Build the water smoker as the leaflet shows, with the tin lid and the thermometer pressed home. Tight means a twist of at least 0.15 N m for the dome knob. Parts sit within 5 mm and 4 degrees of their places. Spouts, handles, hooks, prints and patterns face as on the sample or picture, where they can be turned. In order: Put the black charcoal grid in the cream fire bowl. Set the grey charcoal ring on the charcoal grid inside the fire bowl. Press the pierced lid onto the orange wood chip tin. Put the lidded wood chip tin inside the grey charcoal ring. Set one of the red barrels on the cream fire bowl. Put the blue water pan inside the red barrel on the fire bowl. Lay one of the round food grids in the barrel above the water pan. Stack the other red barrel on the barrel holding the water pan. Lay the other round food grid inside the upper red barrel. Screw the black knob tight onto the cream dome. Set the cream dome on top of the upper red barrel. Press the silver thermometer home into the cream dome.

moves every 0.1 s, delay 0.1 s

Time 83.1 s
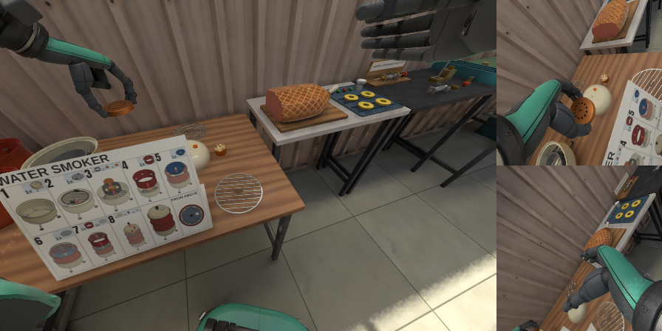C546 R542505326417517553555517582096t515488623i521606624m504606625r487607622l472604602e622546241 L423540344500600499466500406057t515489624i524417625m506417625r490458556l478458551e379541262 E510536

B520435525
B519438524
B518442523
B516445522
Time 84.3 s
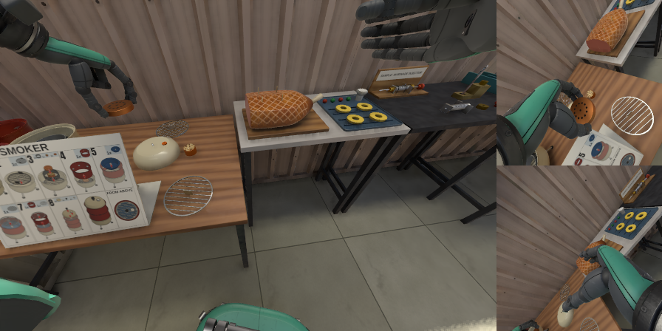C546 R542505326417516553555517582096t515488623i521606624m504606625r487607622l472604602e621546241 L423540344500600499466499406057t515489624i524417625m506417625r490458556l478458551e379541262 E510536

B502493502
hold
hold
hold
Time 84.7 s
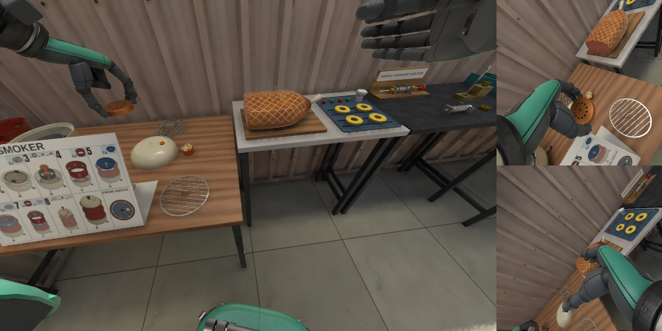C546 R542505326417517553555517582096t515488623i521606624m504606625r487607622l472604602e622546241 L423540344500600499466499406057t515489624i524417625m506417625r490458556l478458551e379541262 E510536

hold
hold
L500491501500496500500
L500486503500492500500
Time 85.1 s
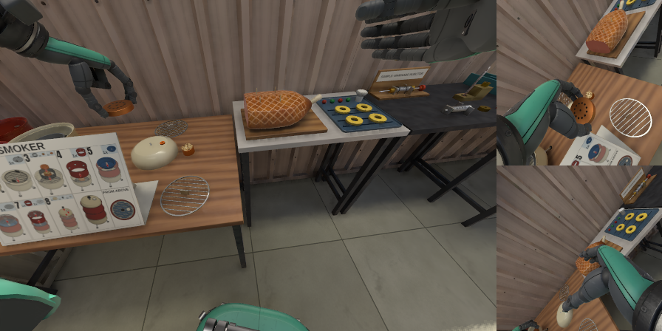C546 R542505326417517553555517582096t515488623i521606624m504606625r487607622l472604602e622546241 L423540344500600499466499406057t515489624i524417625m506417625r490458556l478458551e379541262 E510536

L500498511500488500500
L501516520500484500500
L502529528500482500500t502488499i498507500m501505500r500499499
L502536531501482501500
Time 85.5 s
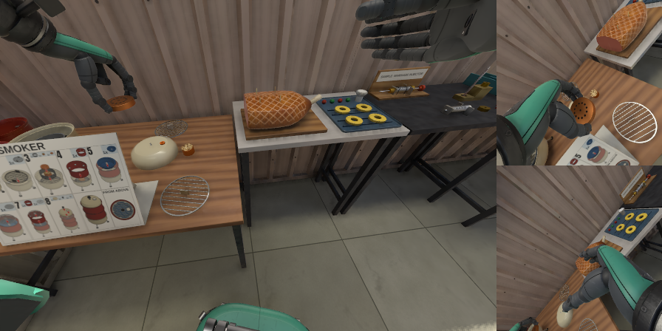C546 R542505326417517553555517582096t515488623i521606624m504606625r487607622l472604602e622546241 L423541348500600499483499401057t515489624i524417625m506417625r490458556l478458551e382542267 E510536

L502540532501482501500
L502541532501482500500
L502542532500482500500
L502542532500482501500t499488499
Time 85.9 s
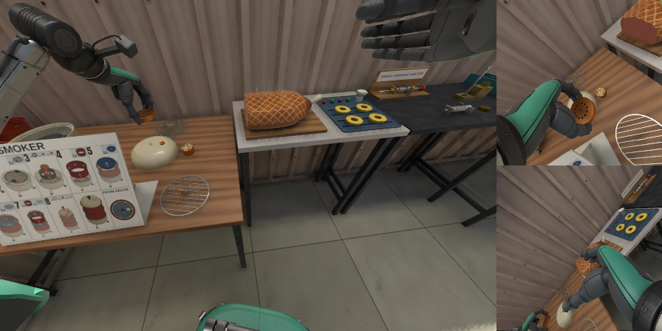C546 R542505326417517553555517582096t515488623i521606624m504606625r487607622l472604602e622546241 L424557362500600499510499400057t517489624i523417626m506417626r490457555l478458551e387548273 E510536

L502542532501482501500
L502542532501482500500
L502542532501482500500
L502542532501482501500
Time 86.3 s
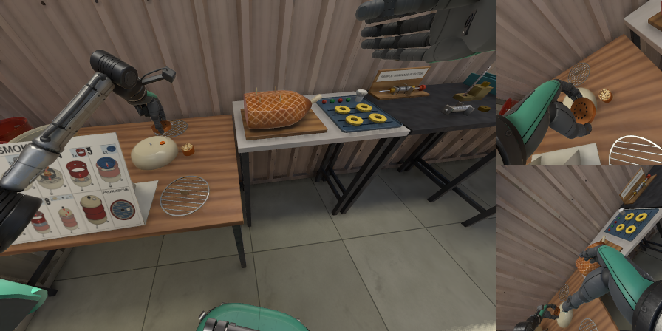C546 R542505326417517553555517582096t515488623i521606624m504606625r487607622l472604602e622546241 L425575375500600499535499407057t515489624i523417626m506417626r490457555l478458551e396556281 E510536

L501543532501482501500
L502543531501482501500
L502542528501482500500
L501540524501483500500
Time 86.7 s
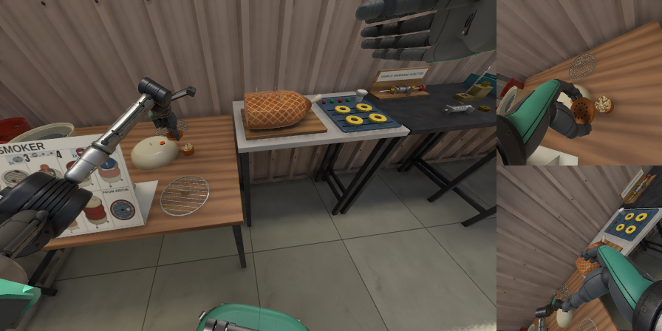C546 R542505326417517553555517582096t515488623i521606624m504606625r487607622l472604602e622546241 L426594389499600499559500419057t515489624i523417626m506417626r490457555l478458551e411560290 E510536

L500532516501487501500
L500523507501492501500
L500514501501495500500
L500507500
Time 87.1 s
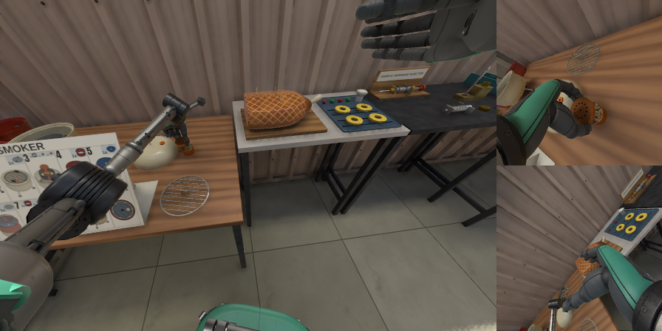C546 R542505326417517553555517582096t515488623i521606624m504606625r487607622l472604602e622546241 L427607396498600500573501431057t515489624i523417626m506417626r490457555l478458551e423561295 E510536

L500502500500499500500
hold
hold
L499500500
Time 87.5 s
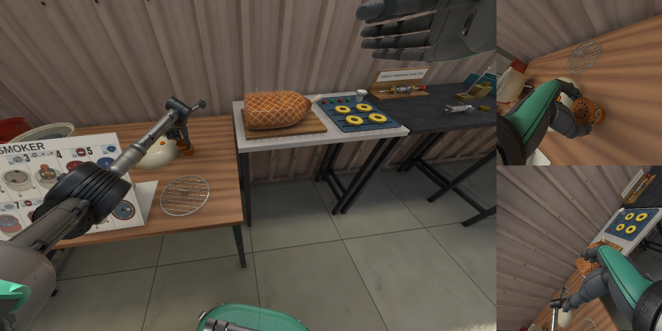C546 R542505326417517553555517582096t515488623i521606624m504606625r487607622l472604602e622546241 L427609396498600500575501433057t515489624i523417626m506417626r490457555l478458551e424561296 E510536

L498502501
L498504501
L499505501
L500505501
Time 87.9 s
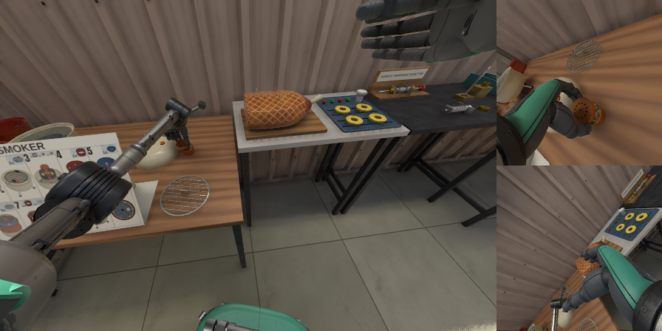C546 R542505326417517553555517582096t515488623i521606624m504606625r487607622l472604602e622546241 L426611397498600500574501433057t515489624i523417626m506417626r490457555l478458551e424561296 E510536

L500505501500501499500t501488499i500507499
L500504501
L499505500500500500500
L500505499
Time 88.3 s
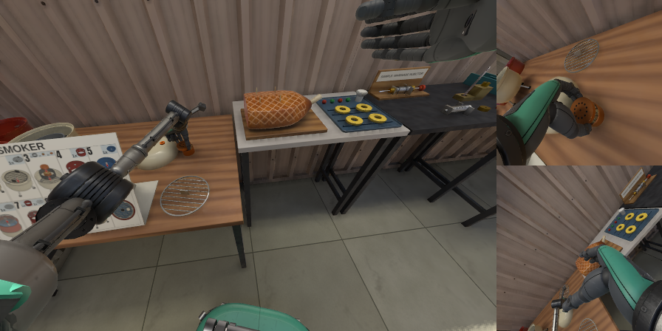C546 R542505326417517553555517582096t515488623i521606624m504606625r487607622l472604602e622546241 L426613397499600500574500433057t516489624i523417625m507417626r490457555l478458551e425562296 E510536

L500505499
L500505500
L500506500
L500499500
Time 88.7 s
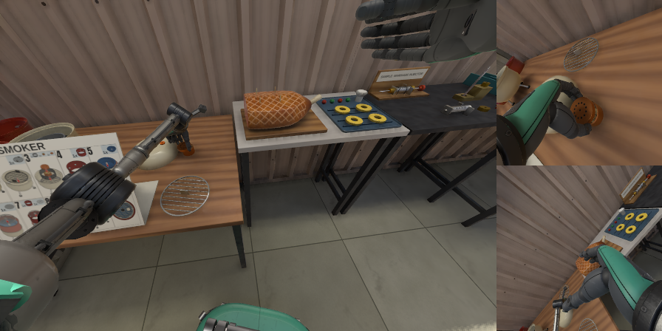C546 R542505326417517553555517582096t515488623i521606624m504606625r487607622l472604602e622546241 L426615397499600500574501433057t515489624i524417625m507417626r490457555l478458551e426562296 E510536

hold
hold
hold
hold
